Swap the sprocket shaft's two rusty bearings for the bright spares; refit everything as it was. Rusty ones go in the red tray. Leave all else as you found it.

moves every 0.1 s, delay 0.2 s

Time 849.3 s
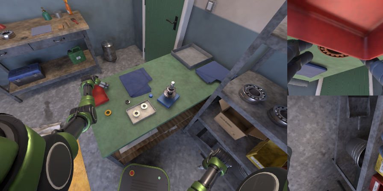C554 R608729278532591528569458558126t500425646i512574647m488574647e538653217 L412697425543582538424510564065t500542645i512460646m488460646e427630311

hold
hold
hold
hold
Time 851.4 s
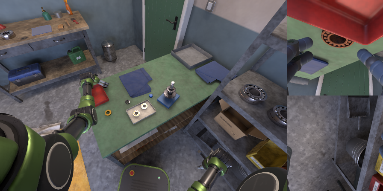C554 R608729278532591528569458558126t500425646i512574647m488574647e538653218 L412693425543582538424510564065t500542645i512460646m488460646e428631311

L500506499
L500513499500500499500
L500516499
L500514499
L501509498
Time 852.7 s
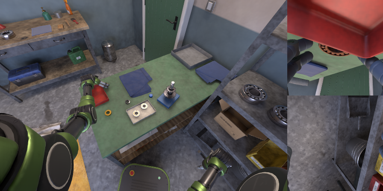C554 R608729278532591528569458558126t500425646i512574647m488574647e538653217 L412696425543582538424511564064t500541645i512460646m488460646e427630312

hold
hold
hold
hold
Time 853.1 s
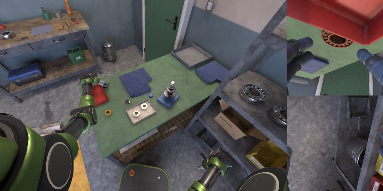C554 R608729278532591528569458558126t500425646i512574647m488574647e538653218 L412693425543582537424511564064t500541645i512460646m488460646e427631311

L500506499
L501513499501500500500
L501516499
L501515499
hold
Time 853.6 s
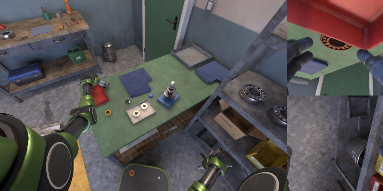C554 R608729278532591528569458558126t500425646i512574647m488574647e538653218 L413697425544582538424511564064t500541645i512460646m488460646e427630312

L500504498
hold
hold
hold
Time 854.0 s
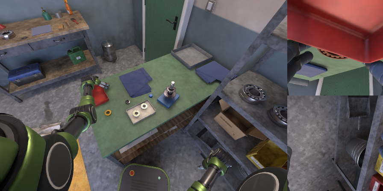C554 R608729278532591528569458558126t500425646i512574647m488574647e538653218 L413699425544582538424511564064t500541645i512460646m488460646e427630312

L500493499
L501487499t500501500
L501482500
L501483499
L501487499
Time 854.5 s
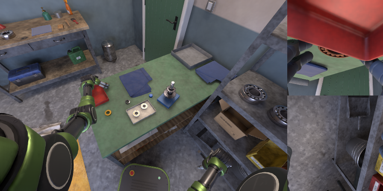C554 R608729278532591528569458558126t500425646i512574647m488574647e538653217 L412697425543582538424511564064t500542645i512460646m488460646e427630311

hold
hold
hold
hold
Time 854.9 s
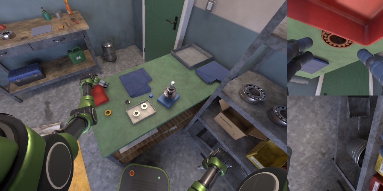C554 R608729278532591528569458558126t500425646i512574647m488574647e538653218 L413693425543582538424511564065t500542645i512460646m488460646e427631311

L500506499
L499512498
L499516498
L500514498
L500509498
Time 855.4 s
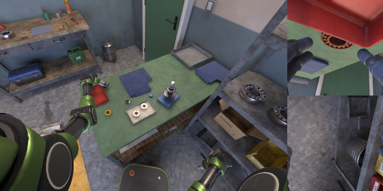C554 R608729278532591528569458558126t500425646i512574647m488574647e538653218 L412696425544582538424511564065t500542645i512460646m488460646e427630312

hold
hold
hold
L501493499
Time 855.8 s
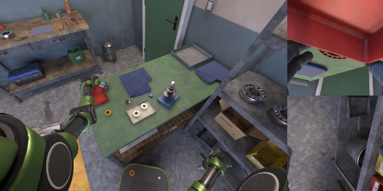C554 R608729278532591528569458558126t500425646i512574647m488574647e538653218 L412699424544582538424511564065t500542645i512460646m488460646e427630312

L501487500
L501483500
L501483499
L501488498
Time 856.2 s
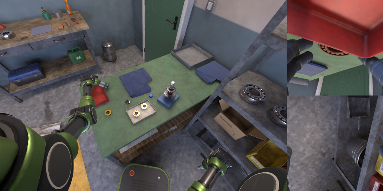C554 R608729278532591528569458558126t500425646i512574647m488574647e538653218 L412695425543582538424511564065t500542645i512460646m488460646e427630311

hold
L500496499
hold
hold
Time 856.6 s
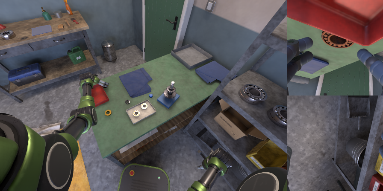C554 R608729278532591528569458558126t500425646i512574647m488574647e538653218 L412693425543582538424511564065t500542645i512460646m488460646e427631311

hold
L501506499
L501513500500501501500
L501516499
L500514499
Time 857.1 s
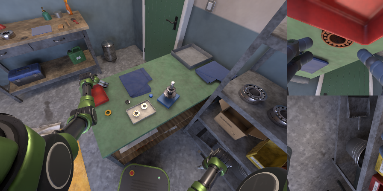C554 R608729278532591528569458558126t500425646i512574647m488574647e538653218 L412695425543582538424511564065t500542645i512460646m488460646e427631311

L500509498500500500500
L500504499
hold
hold
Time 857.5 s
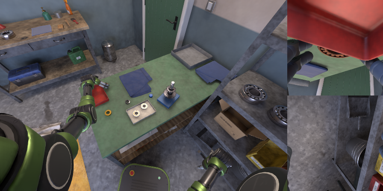C554 R608729278532591528569458558126t500425646i512574647m488574647e538653217 L412699425543582537424511565065t500542645i512460646m488460646e427629312

hold
L501493499t500500501
L501487499
L501482499
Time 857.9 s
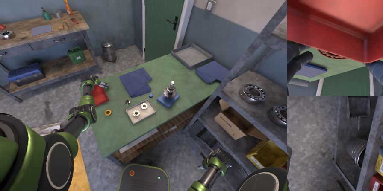C554 R608729278532591528569458558126t500425646i512574647m488574647e538653218 L412699425543582538424511564065t500542645i512460646m488460646e427629312

L500482498t500499500
L500487498
hold
hold
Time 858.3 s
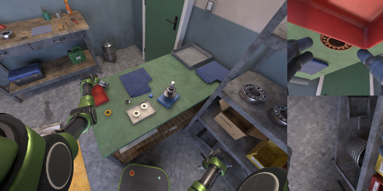C554 R608729278532591528569458558126t500425646i512574647m488574647e538653218 L412693425543582538424510564064t500541646i512460646m488460646e427631311

hold
L501506500
L501512499
L501516499
L501514499
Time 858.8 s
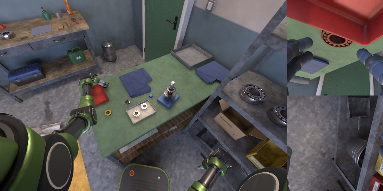C554 R608729278532591528569458558126t500425646i512574647m488574647e538653218 L412695425543582537424511564064t500541646i512460646m488460646e427630311

L501509499
hold
hold
hold
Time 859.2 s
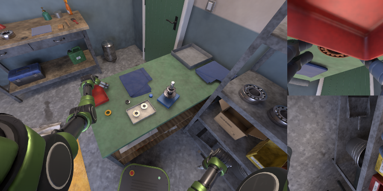C554 R608729278532591528569458558126t500425646i512574647m488574647e538653218 L413699425543582538424511564064t500541646i512460646m488460646e427629312

L500493499t500501499
L500487499
L500483499
L501483498
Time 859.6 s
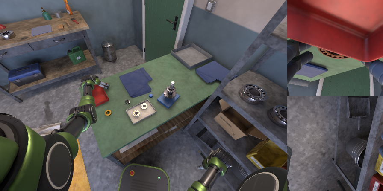C554 R608729278532591528569458558126t500425646i512574647m488574647e538653218 L412697425543582538424510564064t500542645i512460646m488460646e427630312

L501488498
hold
hold
hold
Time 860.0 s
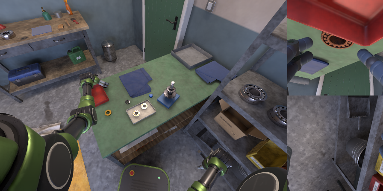C554 R608729278532591528569458558126t500425646i512574647m488574647e538653218 L412693425543582538424510564065t500542645i512460646m488460646e427631311

hold
L500505499
L500511499500499500500
L500515499
L500514499
L501509498
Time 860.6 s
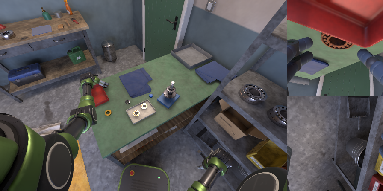C554 R608729278532591528569458558126t500425646i512574647m488574647e538653218 L412696425543582538424511564065t500542645i512460646m488460646e427630312

hold
hold
L500499499
hold
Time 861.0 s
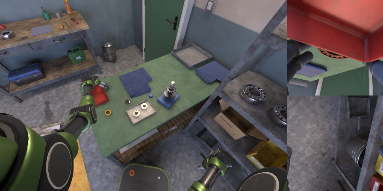C554 R608729278532591528569458558126t500425646i512574647m488574647e538653218 L412699425543582538424511564065t500542645i512460646m488460646e427630312

hold
hold
L501493499
L501487499
L501483499
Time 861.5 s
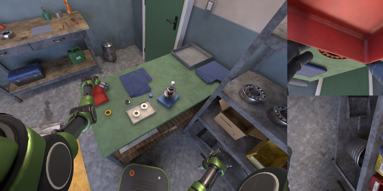C554 R608729278532591528569458558126t500425646i512574647m488574647e538653217 L412698425543582538424511564065t500542645i512460646m488460646e427630312

L501483498
L500488498
hold
hold
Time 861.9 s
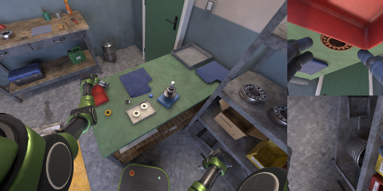C554 R608729278532591528569458558126t500425646i512574647m488574647e538653218 L412694425543582538424511564065t500542645i512460646m488460646e428631311

hold
L501505500
L501512500
L501515500
L500514499
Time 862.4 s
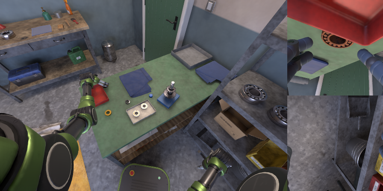C554 R608729278532591528569458558126t500425646i512574647m488574647e538653218 L412695425543582538424511564065t500542645i512460646m488460646e427631311

hold
L500504498
hold
L501499499
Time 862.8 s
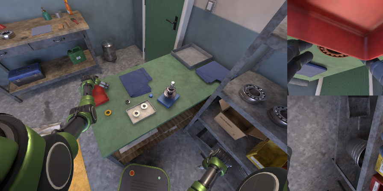C554 R608729278532591528569458558126t500425646i512574647m488574647e538653217 L412699425543582538424511564065t500542645i512460646m488460646e427629312

hold
hold
L500493499t500499501
L500487499
L500483499
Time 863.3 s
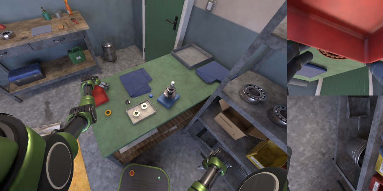C554 R608729278532591528569458558126t500425646i512574647m488574647e538653217 L412698425543582538424511564064t500542645i512460646m488460646e427630312

L501483498
L501488499
hold
hold
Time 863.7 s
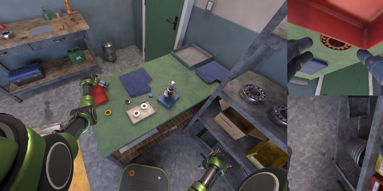C554 R608729278532591528569458558126t500425646i512574647m488574647e538653218 L412694425543582538424511564064t500541646i512460646m488460646e427631311

hold
hold
L500505498
L500511498500501500500
L500515498
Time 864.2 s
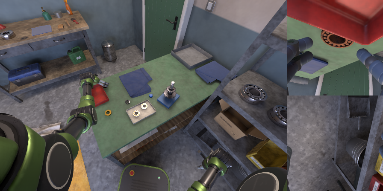C554 R608729278532591528569458558126t500425646i512574647m488574647e538653218 L412694425543582538424511564064t500541646i512460646m488460646e427631311

L500514499
hold
L500504499
hold
